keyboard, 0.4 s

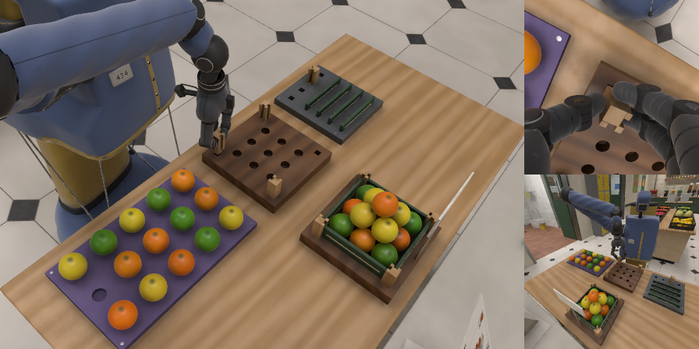R -45 867 821, 4 100 7, 26 -8 96, 10, tips 0 -17 176, 15 10 175, -15 20 178. Base. Camera 945, 6 77 63, 100 -8 0

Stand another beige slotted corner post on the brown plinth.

> f9 s1 x9
